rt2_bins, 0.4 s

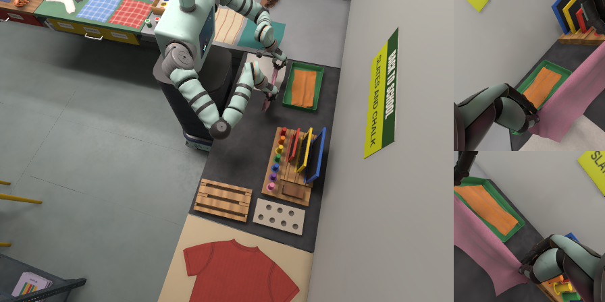R 438 -123 137, -1 0 -100, 100 0 -1, 0, tips 14 32 103, 18 42 103, 3 38 105. L 436 74 136, -1 0 -100, -100 0 1, 0, tips 14 -33 103, 17 -45 105, 3 -46 104. Base. Camera 467 -766 1049, -16 32 -93, 96 29 -6

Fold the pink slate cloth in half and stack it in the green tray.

0 140 182 128 128 128 128 255 128 128 128 128 128 128 128 128 128 139 180 128 128 128 128 254 128 128 128 128 128 128 128 128 128 128 128 128
